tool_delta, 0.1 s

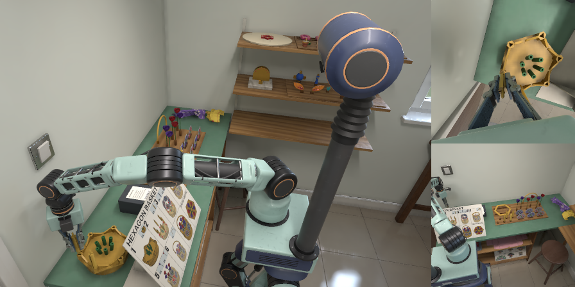R -434 854 610, 0 100 1, 90 -1 44, 14. Base. Camera 970, 3 55 83, 100 -6 0

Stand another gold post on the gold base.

R500500504500500500486 B500500500
